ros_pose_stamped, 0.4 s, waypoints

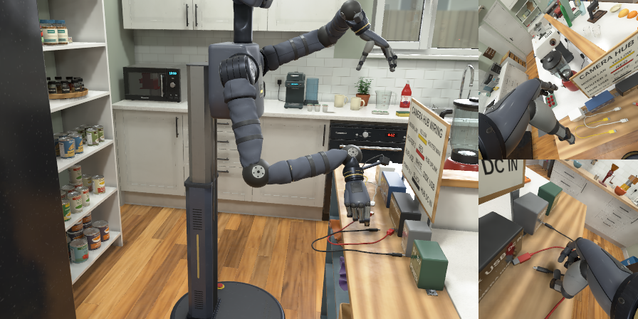R 508 -355 29, 21 0 -98, 0 -100 0, 7, tips 18 31 106, 18 63 108, 7 44 74, -10 39 65, -22 40 59. L 537 9 477, 0 0 -100, -100 0 0, 96, tips 15 12 123, 21 -106 124, 4 -106 125, -13 -107 122, -28 -104 102. Base. Camera 310 -1582 607, -16 94 -30, 99 17 1
right_pose: {position: {x: 0.5078, y: -0.3555, z: 0.0290}, orientation: {x: 0.994, y: -0.001, z: 0.107, w: 0.000}}
right_gripper: {position: 0.0074}
right_thumb: {thumb_x: 0.0175, thumb_y: 0.0309, thumb_z: 0.1060}
right_index: {index_x: 0.0177, index_y: 0.0632, index_z: 0.1079}
right_middle: {middle_x: 0.0066, middle_y: 0.0435, middle_z: 0.0741}
right_ring: {ring_x: -0.0097, ring_y: 0.0393, ring_z: 0.0655}
right_little: {little_x: -0.0217, little_y: 0.0396, little_z: 0.0590}
left_pose: {position: {x: 0.5369, y: 0.0088, z: 0.4772}, orientation: {x: 0.707, y: -0.707, z: -0.001, w: 0.000}}
left_gripper: {position: 0.0960}
left_thumb: {thumb_x: 0.0151, thumb_y: 0.0120, thumb_z: 0.1231}
left_index: {index_x: 0.0211, index_y: -0.1057, index_z: 0.1242}
left_middle: {middle_x: 0.0040, middle_y: -0.1062, middle_z: 0.1253}
left_ring: {ring_x: -0.0125, ring_y: -0.1069, ring_z: 0.1216}
left_little: {little_x: -0.0281, little_y: -0.1044, little_z: 0.1022}
base: {forward: 0.0000, left: 0.0000, turn_left: 0.000}

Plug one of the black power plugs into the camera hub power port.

right_pose: {position: {x: 0.5042, y: -0.3581, z: 0.0310}, orientation: {x: 0.994, y: -0.001, z: 0.107, w: 0.001}}
right_gripper: {position: 0.0087}
right_thumb: {thumb_x: 0.0183, thumb_y: 0.0306, thumb_z: 0.1059}
right_index: {index_x: 0.0176, index_y: 0.0623, index_z: 0.1075}
right_middle: {middle_x: 0.0065, middle_y: 0.0431, middle_z: 0.0745}
right_ring: {ring_x: -0.0097, ring_y: 0.0391, ring_z: 0.0653}
right_little: {little_x: -0.0217, little_y: 0.0397, little_z: 0.0588}
left_pose: {position: {x: 0.5372, y: 0.0090, z: 0.4775}, orientation: {x: 0.707, y: -0.707, z: -0.001, w: 0.000}}
base: {forward: 0.0001, left: 0.0000, turn_left: 0.000}
